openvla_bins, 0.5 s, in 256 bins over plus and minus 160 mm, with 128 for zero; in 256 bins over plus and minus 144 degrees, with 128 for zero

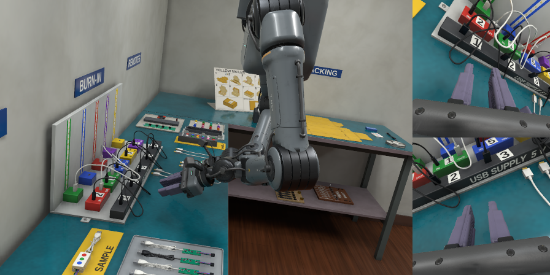R -106 141 1374, -92 31 26, 22 -15 96, 25. L -128 152 1203, -90 29 32, 4 -69 72, 27. Base. Camera 605, 14 -94 -30

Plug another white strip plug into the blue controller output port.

130 132 129 133 126 126 67 141 146 132 113 133 133 72 128 128 128
